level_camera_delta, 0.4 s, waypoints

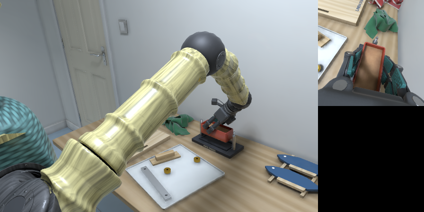R 201 630 1139, -42 77 48, 75 1 66, 58. Base. Camera 730, -4 41 91, 100 9 0

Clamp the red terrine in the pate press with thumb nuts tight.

R500539498500502499488 B501500500
